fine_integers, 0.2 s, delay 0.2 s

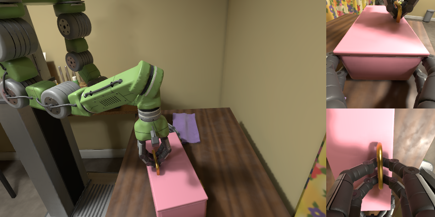R 507 -312 102, 0 0 -100, -95 -31 0, 0, tips 18 -7 147, 18 5 147, -18 6 147, -18 -6 147. L 505 -175 43, 29 -89 -35, -95 -31 0, 126, tips 18 73 145, 18 -71 146, -18 -70 147, -18 71 147. Base. Camera 607 -758 512, -12 88 -47, 99 10 -7
50734,-31211,10156,25385,-18477,-26,0,1813,-726,14666,1842,499,14670,-1842,579,14706,-1842,-610,14698,50517,-17526,4337,17349,-12564,12037,12610,1813,7276,14495,1842,-7085,14583,-1842,-6975,14713,-1842,7077,14668,0,0,0

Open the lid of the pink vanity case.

51047,-31017,10982,25388,-18473,-25,0,1814,-114,14359,1842,-524,14164,-1842,-601,14193,-1842,493,14192,50617,-17897,3742,18157,-13266,11189,11316,1820,5143,15015,1842,-3054,15156,-1842,-2774,15115,-1842,2371,15071,15,5,0
